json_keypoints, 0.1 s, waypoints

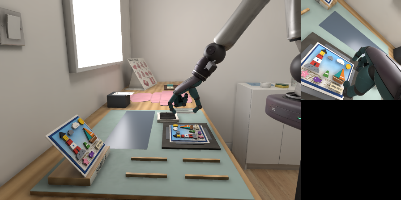R 448 -125 906, -7 2 -100, 96 -28 -7, 38, tips 15 12 114, 15 87 116, 7 43 74, -10 41 66, -21 39 59. Base. Camera 703 597 1123, -16 -96 -22, -99 17 -2
{"arm": {"points": [456.1, -127.7, 1025.9, 420.3, -116.7, 908.2, 476.2, -133.0, 904.2], "thumb": [14.6, 11.7, 114.0], "index": [14.8, 86.8, 116.0], "middle": [6.5, 43.4, 73.7], "ring": [-10.1, 40.6, 65.5], "little": [-21.3, 39.3, 59.2]}, "base": [0.0, 0.0, 0.000]}

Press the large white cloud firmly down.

{"arm": {"points": [422.9, -136.9, 1060.9, 393.7, -129.1, 941.1, 450.8, -144.2, 940.7], "thumb": [14.1, 10.0, 114.7], "index": [14.6, 84.7, 115.9], "middle": [6.5, 43.4, 73.8], "ring": [-10.2, 40.8, 65.5], "little": [-20.9, 39.2, 59.2]}, "base": [-0.5, -0.5, 0.000]}
